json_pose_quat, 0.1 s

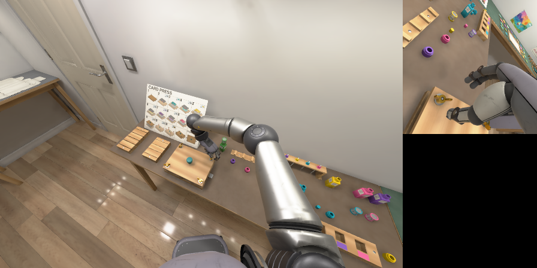R 496 -89 914, 0 0 -100, -72 -69 -1, 50, tips 15 8 105, 20 71 106, 5 71 105, -8 34 56. Base. Head -5 49. Camera 130 -8 1494, 66 -6 -75, -9 -100 0
{"arm": {"position": [0.496, -0.089, 0.914], "rotation": [0.003, -0.920, 0.392, -0.001], "gripper": 0.050, "thumb": [0.015, 0.008, 0.105], "index": [0.020, 0.071, 0.106], "middle": [0.005, 0.071, 0.105], "ring": [-0.008, 0.034, 0.056]}, "base": [0.000, 0.000, 0.000], "head": [-0.087, 0.850]}

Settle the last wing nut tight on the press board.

{"arm": {"position": [0.466, -0.073, 0.980], "rotation": [0.001, -0.927, 0.375, 0.000], "gripper": 0.061, "thumb": [0.013, 0.003, 0.105], "index": [0.020, 0.075, 0.105], "middle": [0.005, 0.076, 0.105], "ring": [-0.008, 0.034, 0.055]}}
